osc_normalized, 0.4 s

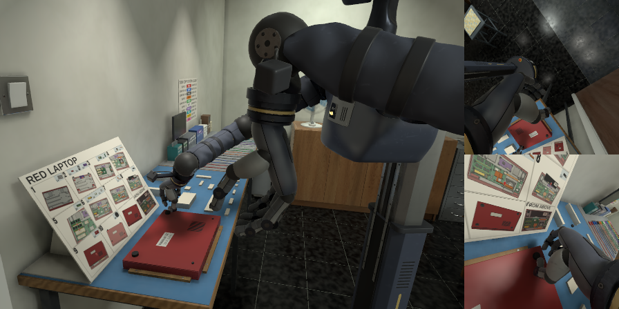R 596 -185 44, 0 -1 -100, 51 -86 1, 10, tips 17 29 106, 18 64 107, 7 44 66, -10 42 58, -22 41 53. L 443 380 332, 62 -16 -77, 74 -21 64, 31, tips 15 -24 124, 21 -70 125, 4 -69 125, -12 -69 122, -28 -72 110. Base. Camera 484 724 522, -11 -95 -29, -99 10 4

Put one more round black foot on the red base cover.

[-0.030, -0.040, 0.024, 0.000, 0.000, -0.042, 0.66, 0.001, -0.025, 0.001, -0.004, 0.024, 0.000, 0.000, 0.002, 0.027, 0.001, -0.012, 0.021, 0.004, -0.016, 0.024, 0.000, 0.000, 0.000, 0.000, 0.000, 0.000, 0.36, 0.000, 0.000, 0.000, 0.000, 0.000, 0.000, 0.000, 0.000, 0.000, 0.000, 0.000, 0.000, 0.000, 0.000, 0.000, 0.000, 0.000, 0.000]
